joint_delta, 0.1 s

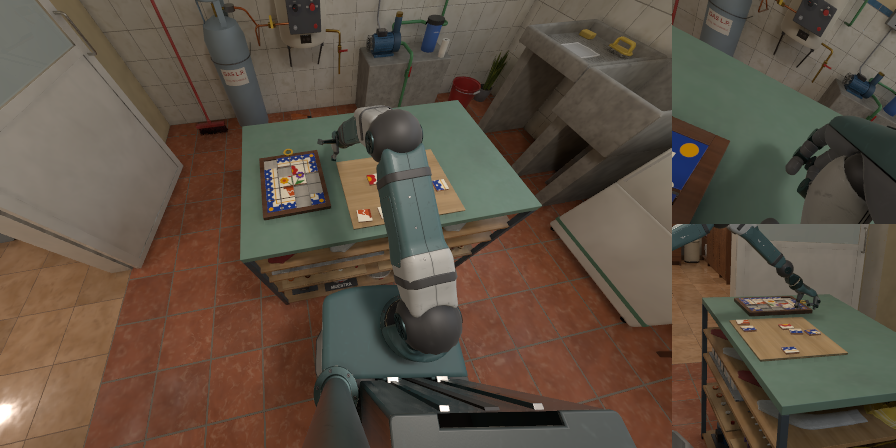R joints -12 53 79 6 19, 755 174 42, 6 21 -98, 100 -5 5, 31, tips 15 16 110, 15 80 114, 6 44 74. Torso joints 608. Base. Camera 7 172 723, 50 -1 -87, -2 -100 0

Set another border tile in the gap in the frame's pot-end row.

R546473563443550501t500498499i500500496m500500501
